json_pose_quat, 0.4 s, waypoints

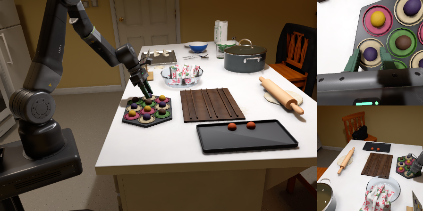R 556 122 35, 31 -26 -91, -63 -78 1, 41. Base. Camera 151 -953 503, 35 84 -42, 91 -42 -7
{"arm": {"position": [0.556, 0.122, 0.035], "rotation": [0.072, 0.922, -0.327, 0.195], "gripper": 0.041}, "base": [0.000, 0.000, 0.000]}

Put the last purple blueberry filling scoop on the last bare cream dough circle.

{"arm": {"position": [0.555, 0.122, 0.073], "rotation": [0.067, 0.926, -0.328, 0.176], "gripper": 0.081}}
